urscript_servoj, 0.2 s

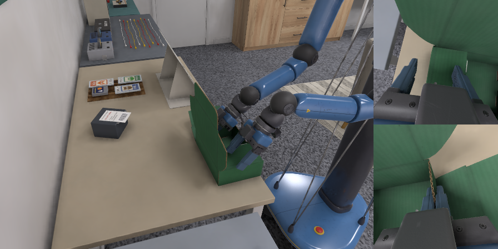R joints -20 9 70 -22 -35 31, 622 -73 834, 75 3 -66, 4 -100 -1, 7. L joints -9 7 92 -7 -63 13, 603 155 906, 59 1 -80, 5 -100 2, 70. Torso joints 762. Base. Camera 902 725 1492, -19 -79 -58, -97 25 -1
servoj([-0.3412, 0.1647, 1.2236, -0.3901, -0.6047, 0.5333]) # right
rq_move(237) # right
servoj([-0.1617, 0.1198, 1.6092, -0.1233, -1.1073, 0.2318]) # left
rq_move(64) # left
set_torso([0.762])
set_base([0.000, 0.000, 0.0000])

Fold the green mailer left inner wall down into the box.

servoj([-0.3431, 0.1733, 1.1406, -0.4976, -0.5307, 0.6531]) # right
rq_move(255) # right
servoj([-0.1677, 0.1365, 1.5245, -0.1364, -1.0548, 0.2420]) # left
rq_move(63) # left
set_torso([0.761])
set_base([0.000, 0.000, -0.0002])
